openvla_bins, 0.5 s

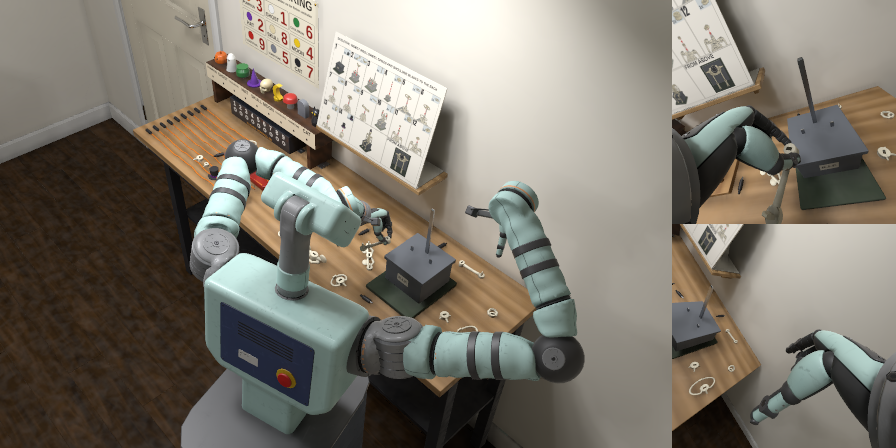R 372 33 1427, -1 73 68, 52 -58 63, 61, tips 13 -11 103, 13 89 104, 5 37 63. L 134 37 1735, 35 80 48, -48 59 -64, 6, tips 13 -26 104, 13 -53 105, 5 -37 56. Base. Camera 1409, 1 -73 -68

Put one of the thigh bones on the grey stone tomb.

128 128 128 128 128 128 192 128 128 128 128 128 128 128 128 128 128 128 128 128 128 128 0 128 128 128 128 128 128 128 128 128 130 82 133
